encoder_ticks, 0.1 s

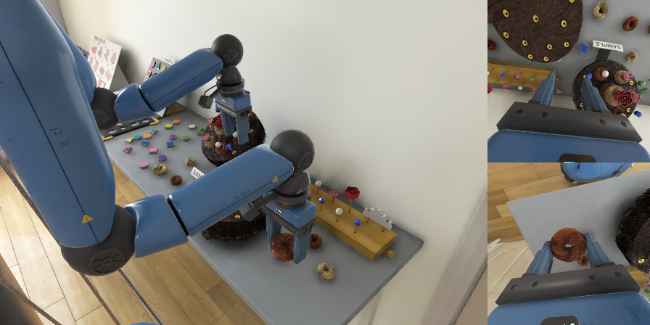R joints 7 -4 108 -1 -103 -10, 404 -258 108, 0 -1 -100, -6 100 -1, 62. L joints -21 16 99 -2 -111 22, 505 58 200, 8 0 -100, -2 100 0, 52. Torso joints 845. Camera 59 -595 620, 49 68 -54, 80 -59 -2
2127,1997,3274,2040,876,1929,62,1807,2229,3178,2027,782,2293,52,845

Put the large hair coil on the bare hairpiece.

2027,2003,3286,2044,856,2030,55,1812,2138,3235,2026,821,2293,52,845
